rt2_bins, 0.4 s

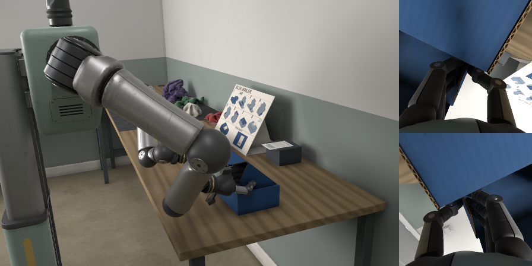R 559 -116 924, 96 19 -21, -10 93 36, 0, tips 0 -13 143, 23 2 144, 0 5 146, -23 8 147. L 561 81 925, 95 -22 -22, 13 93 -35, 0, tips 0 11 143, 23 0 144, 0 -4 145, -23 -8 146. Base. Camera 58 -1114 1425, 31 91 -29, 94 -33 -5

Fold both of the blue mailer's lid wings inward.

0 94 126 128 128 128 128 242 128 123 128 128 133 128 128 133 128 128 133 128 128 128 128 128 128 128 255 128 129 129 128 128 128 128 128 128 128 129 128 128 128 128
